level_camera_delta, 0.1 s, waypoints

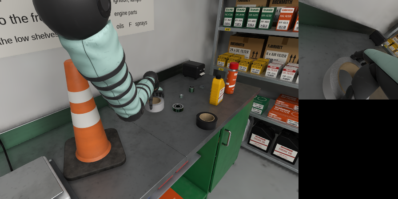R 6 552 958, 0 100 0, 23 0 97, 96, tips 16 -10 123, 27 111 120, 5 112 124, -16 109 121, -40 101 104. Base. Camera 645, -2 48 88, 100 3 0

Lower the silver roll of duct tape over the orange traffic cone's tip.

R499471500499502500495t497522502i500485505m500482502r501490502l500500500
